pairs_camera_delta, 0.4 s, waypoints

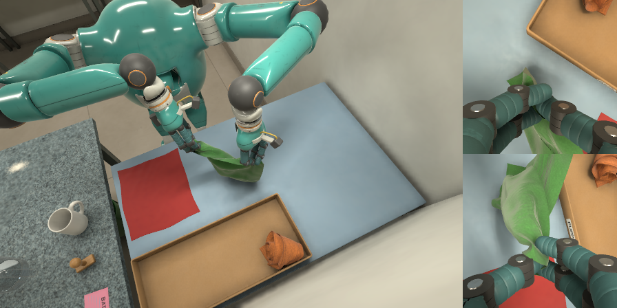R -106 -26 649, 38 62 69, 16 69 -71, 0, tips 0 -3 146, 12 4 147, -12 3 148. L 65 16 663, 15 59 79, -60 69 -40, 0, tips 0 5 144, 12 2 144, -12 -4 146. Base. Camera 833, -5 -45 -89

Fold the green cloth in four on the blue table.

R: position x=+43 y=+53 z=-62 rotation rx=-3.7 ry=+0.7 rz=-3.8 thumb thumb_x=+0 thumb_y=+18 thumb_z=-10 index index_x=+0 index_y=-14 index_z=-7 middle middle_x=+0 middle_y=-18 middle_z=-9 | L: position x=+52 y=-29 z=-48 rotation rx=-7.3 ry=-1.7 rz=-6.5 thumb thumb_x=+0 thumb_y=-15 thumb_z=-8 index index_x=+0 index_y=+8 index_z=-4 middle middle_x=+0 middle_y=+13 middle_z=-7 | base forward=+0 left=+0 turn_left=+0.0
